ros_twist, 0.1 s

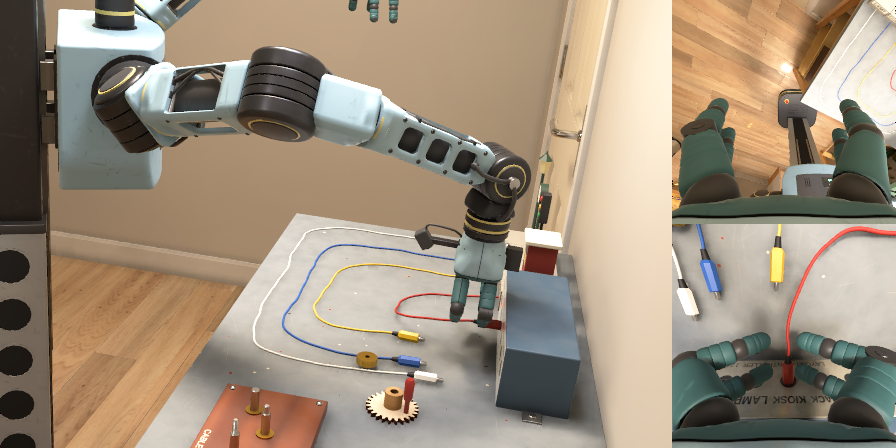R 505 -458 39, -3 2 -100, 46 89 0, 22, tips 19 -19 109, 19 19 109, -19 19 109, -19 -19 109. L 531 153 376, 0 0 -100, 0 -100 0, 112, tips 19 66 131, 19 -66 131, -19 -66 131, -19 66 131. Base. Camera -19 -1430 582, 29 89 -36, 96 -28 9

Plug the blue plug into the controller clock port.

right_twist: {linear: {x: -0.204, y: -0.026, z: 0.031}, angular: {x: 0.00, y: 0.00, z: 0.04}}
right_gripper: {position: 0.022}
right_thumb: {thumb_x: 0.000, thumb_y: 0.000, thumb_z: 0.000}
right_index: {index_x: 0.000, index_y: 0.000, index_z: 0.000}
right_middle: {middle_x: 0.000, middle_y: 0.000, middle_z: 0.000}
right_ring: {ring_x: 0.000, ring_y: 0.000, ring_z: 0.000}
left_twist: {linear: {x: 0.000, y: 0.000, z: 0.000}, angular: {x: 0.00, y: 0.00, z: 0.00}}
left_gripper: {position: 0.112}
left_thumb: {thumb_x: 0.000, thumb_y: 0.000, thumb_z: 0.000}
left_index: {index_x: 0.000, index_y: 0.000, index_z: 0.000}
left_middle: {middle_x: 0.000, middle_y: 0.000, middle_z: 0.000}
left_ring: {ring_x: 0.000, ring_y: 0.000, ring_z: 0.000}
cmd_vel: {linear: {x: 0.000, y: 0.000}, angular: {z: 0.00}}
